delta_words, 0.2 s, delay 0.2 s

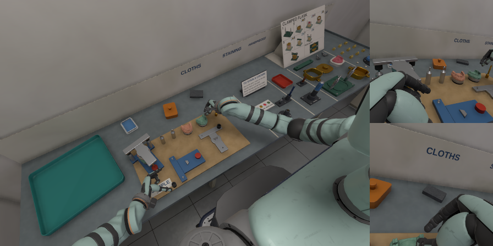R 54 721 596, -47 88 1, 1 0 100, 5, tips 13 27 104, 13 52 105, 6 37 62. L -137 687 230, 69 60 40, 50 0 -87, 59, tips 13 10 103, 13 -86 105, 5 -36 62. Base. Camera 827, -6 80 59, 100 8 0

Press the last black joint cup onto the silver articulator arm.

R right 0 close 1t500500500i500500500m500500500 L right 1 down 49 near 1 close 20t500486501i500515501m500500500 B500500500
